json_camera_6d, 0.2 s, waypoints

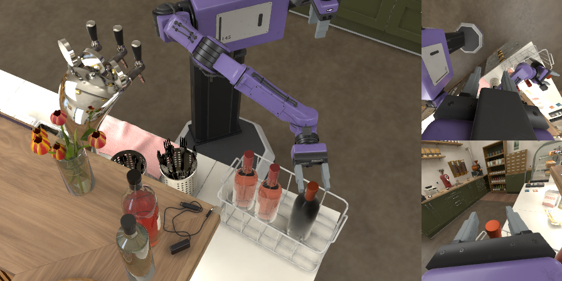R 287 128 1572, 6 89 -45, -100 5 -4, 62. L 302 -324 1606, -1 55 83, 22 81 -54, 48. Camera 1486, 1 -55 -83
{"right": {"position": [0.287, 0.128, 1.572], "rotation": [0.013, -0.448, -0.894, -0.998, 0.050, -0.040], "gripper": 0.062}, "left": {"position": [0.302, -0.324, 1.606], "rotation": [0.975, -0.181, 0.130, 0.223, 0.812, -0.539], "gripper": 0.048}}

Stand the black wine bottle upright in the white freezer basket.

{"right": {"position": [0.288, 0.090, 1.537], "rotation": [0.014, -0.447, -0.895, -0.998, 0.049, -0.040], "gripper": 0.062}, "left": {"position": [0.302, -0.324, 1.606], "rotation": [0.975, -0.181, 0.130, 0.223, 0.812, -0.540], "gripper": 0.048}}
